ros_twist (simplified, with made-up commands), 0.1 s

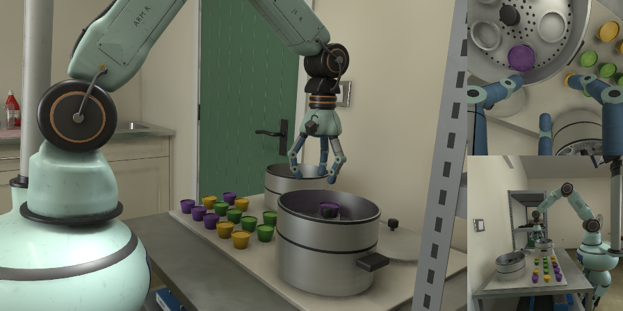R 477 -87 197, 0 -1 -100, -2 100 -1, 66, tips 0 -41 147, 36 21 147, -36 21 147. Base. Camera -121 -662 394, 53 83 -19, 85 -53 3

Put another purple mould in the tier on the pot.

twist: {linear: {x: -0.001, y: 0.232, z: -0.019}, angular: {x: -0.03, y: 0.03, z: -0.76}}
gripper: {position: 0.066}
thumb: {thumb_x: 0.000, thumb_y: 0.000, thumb_z: 0.000}
index: {index_x: 0.000, index_y: 0.000, index_z: 0.000}
middle: {middle_x: 0.000, middle_y: 0.000, middle_z: 0.000}
cmd_vel: {linear: {x: 0.000, y: 0.000}, angular: {z: 0.00}}
